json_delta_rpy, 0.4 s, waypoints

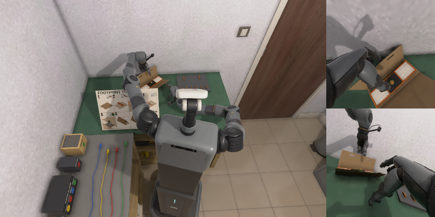R 586 223 920, 42 56 -71, 75 22 62, 71, tips 17 -13 122, 29 105 124, 6 44 75, -13 40 66. L 727 435 961, -7 -36 -93, -68 -67 31, 48, tips 17 -2 124, 27 -90 125, 6 -43 75, -13 -40 67. Base. Camera -421 -17 2026, 59 17 -79, 25 -97 -2

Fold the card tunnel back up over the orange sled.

{"right": {"position": {"x": 0.0, "y": 0.2, "z": 0.2}, "rotation": {"roll": -0.4, "pitch": 0.0, "yaw": 0.2}, "grip": 0.75, "thumb": {"thumb_x": -0.2, "thumb_y": -0.8, "thumb_z": 0.1}, "index": {"index_x": 0.1, "index_y": 0.2, "index_z": 0.4}, "middle": {"middle_x": 0.0, "middle_y": 0.0, "middle_z": 0.1}, "ring": {"ring_x": -0.1, "ring_y": -0.1, "ring_z": -0.4}}, "left": {"position": {"x": -6.0, "y": -12.5, "z": -1.0}, "rotation": {"roll": 0.1, "pitch": 0.0, "yaw": -0.1}, "thumb": {"thumb_x": 0.1, "thumb_y": -1.7, "thumb_z": -1.5}, "index": {"index_x": -0.1, "index_y": 0.0, "index_z": 0.0}, "middle": {"middle_x": 0.0, "middle_y": 0.0, "middle_z": 0.1}, "ring": {"ring_x": 0.0, "ring_y": 0.0, "ring_z": 0.1}}, "base": {"forward": -0.1, "left": 0.0, "turn_left": 0.0}}
